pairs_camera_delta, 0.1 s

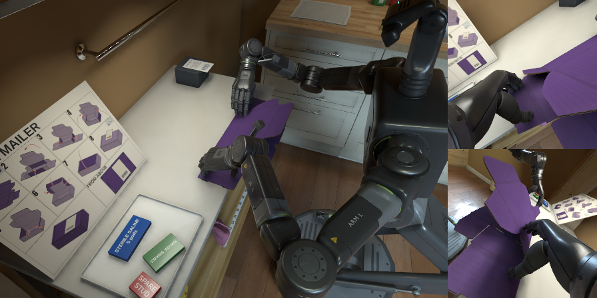R 90 -161 1144, 1 87 49, -29 47 -83, 96, tips 16 -8 123, 22 107 123, 4 106 125, -12 106 121, -28 103 103. L -6 65 927, 8 55 83, 89 34 -31, 62, tips 15 -8 124, 21 -85 125, 4 -85 125, -13 -86 122, -27 -88 109. Base. Camera 1539, 2 -71 -70

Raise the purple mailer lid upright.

R: position x=+4 y=+10 z=+8 rotation rx=+1.2 ry=+0.5 rz=-0.4 grip=-11 thumb thumb_x=+0 thumb_y=+0 thumb_z=+0 index index_x=+1 index_y=-16 index_z=+4 middle middle_x=+0 middle_y=+0 middle_z=+0 little little_x=+0 little_y=+2 little_z=+0 | L: position x=+0 y=+5 z=+4 rotation rx=-0.5 ry=+0.7 rz=-0.8 grip=+2 thumb thumb_x=+0 thumb_y=-1 thumb_z=+0 index index_x=+0 index_y=+0 index_z=+0 middle middle_x=-1 middle_y=-6 middle_z=+2 ring ring_x=+0 ring_y=+1 ring_z=+0 | base forward=+0 left=+0 turn_left=+0.0
